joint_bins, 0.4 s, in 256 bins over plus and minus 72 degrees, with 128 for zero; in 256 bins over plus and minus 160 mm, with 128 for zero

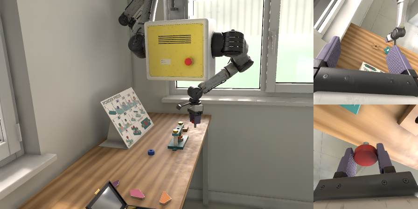R joints 75 5 -130 116 -125 63 -9, 254 4 97, 0 0 -100, 71 71 0, 43. L joints 150 -5 125 113 -111 -100 37, 419 361 616, 33 -75 -57, -91 -40 0, 94. Torso joints 535. Base. Camera -1312 -434 620, 89 39 -25, 39 -92 -4

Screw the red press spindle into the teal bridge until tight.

143 117 124 138 134 122 74 90 128 128 128 128 128 128 128 255 128 128 128 128
